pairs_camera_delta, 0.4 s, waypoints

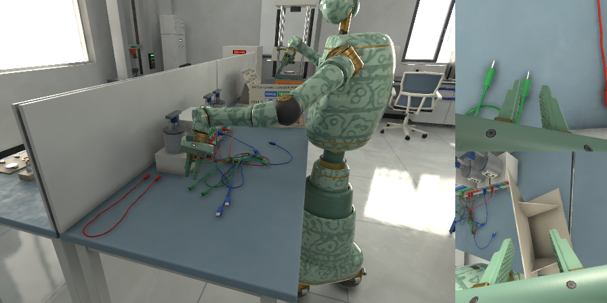R 331 -518 1657, -51 86 -9, 0 10 99, 50. L -131 83 924, -23 97 2, -87 -21 44, 25. Base. Camera 499, 1 -92 -40

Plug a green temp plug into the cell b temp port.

R: position x=+0 y=+0 z=+0 | L: position x=+5 y=+39 z=+12 rotation rx=-3.2 ry=-1.2 rz=+1.3 | base forward=+0 left=+0 turn_left=+0.0
